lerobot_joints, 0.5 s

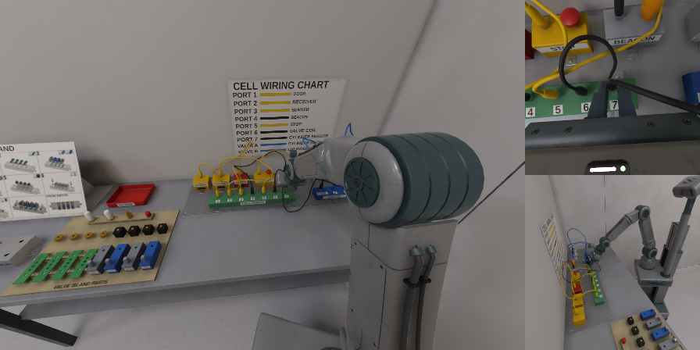R joints -24 17 -2 112 -5 15 8, 594 214 83, 56 19 -81, 33 -94 0, 13. Torso joints 375. Base. Head 14 37. Camera 8 172 580, 77 20 -61, 25 -97 0
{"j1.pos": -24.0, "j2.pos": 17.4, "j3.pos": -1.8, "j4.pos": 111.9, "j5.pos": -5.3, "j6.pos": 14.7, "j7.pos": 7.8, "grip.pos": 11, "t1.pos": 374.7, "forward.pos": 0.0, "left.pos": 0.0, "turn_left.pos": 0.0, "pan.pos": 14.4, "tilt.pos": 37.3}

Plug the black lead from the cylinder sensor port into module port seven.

{"j1.pos": -24.3, "j2.pos": 18.2, "j3.pos": -2.1, "j4.pos": 112.6, "j5.pos": -5.5, "j6.pos": 13.3, "j7.pos": 8.1, "grip.pos": 0, "t1.pos": 374.8, "forward.pos": -0.1, "left.pos": 0.0, "turn_left.pos": 0.0, "pan.pos": 14.4, "tilt.pos": 37.4}
